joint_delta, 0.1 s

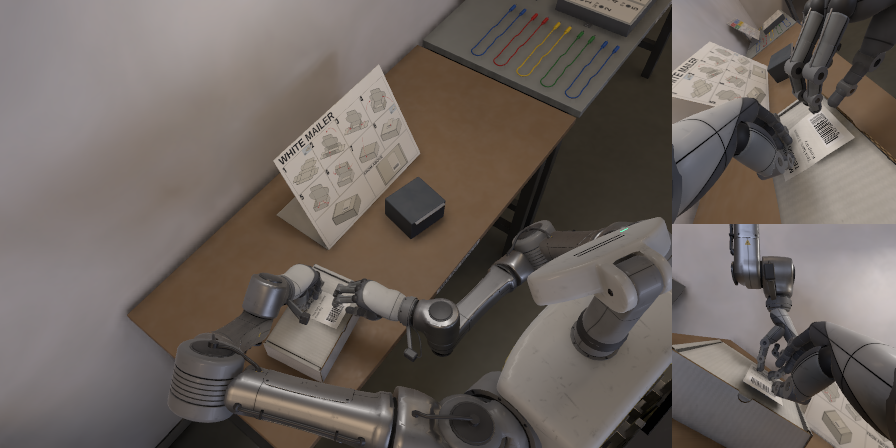R joints 33 20 -80 111 -45 -69 84, 512 108 123, 65 28 -71, 65 28 70, 21, tips 15 32 134, 26 70 135, 7 69 135, -11 44 71. L joints 90 57 -128 100 -7 10 89, 595 151 89, 1 0 -100, -34 94 -1, 14, tips 17 -38 132, 25 -68 134, 6 -69 134, -11 -44 69. Torso joints 754. Base. Camera -1 481 1376, 46 -33 -82, -66 -74 -7

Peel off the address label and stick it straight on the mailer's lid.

R498538507548510495489517t498490500i500509500m500510500r500500500 L496502496525493477502511t498507502i501496501m501498501r500500500 B500500500
